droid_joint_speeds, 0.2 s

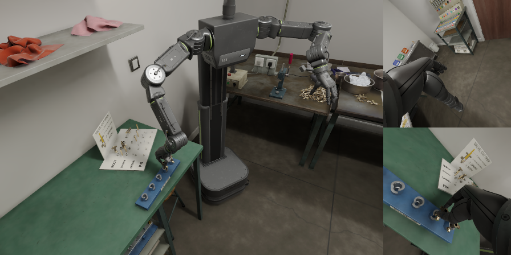R joints 69 67 -116 75 78 -78 160, 341 -542 90, 0 2 -100, -80 -60 -1, 2, tips 13 29 104, 13 52 105, 6 37 56, -9 35 50, -18 34 45. L joints 80 61 -87 118 50 -69 65, 524 220 316, 0 0 -100, -100 0 0, 81, tips 13 10 103, 18 -89 104, 3 -90 105, -11 -90 102, -24 -88 86. Torso joints 930. Base. Camera 1047 -675 880, -71 30 -64, 44 90 -6

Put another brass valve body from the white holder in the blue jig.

[-0.07, -0.06, 0.00, -0.09, 0.02, 0.06, -0.01, 1.00, 0.000, 0.000, 0.000, 0.000, 0.000, 0.000, 0.000, 0.000, 0.000, 0.000, 0.000, 0.000, 0.000, 0.000, 0.000, 0.00, 0.00, 0.00, 0.00, 0.00, 0.00, 0.00, 0.00, 0.000, 0.000, 0.000, 0.000, 0.000, 0.000, 0.000, 0.000, 0.000, 0.000, 0.000, 0.000, 0.000, 0.000, 0.000, 0.000, 0.000, 0.000, 0.00]
